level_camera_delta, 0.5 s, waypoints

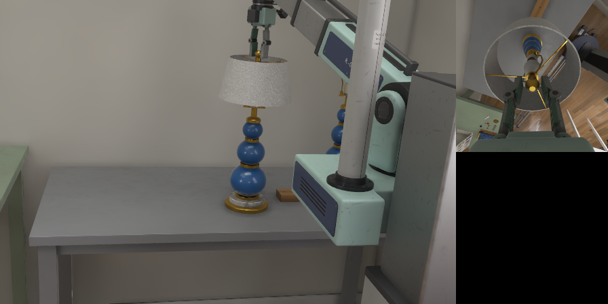R 107 188 1715, 0 100 0, 67 0 -74, 34. Base. Camera 1412, 2 29 96, 100 -7 0

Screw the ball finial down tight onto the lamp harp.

R500500500500378500500 B500500500
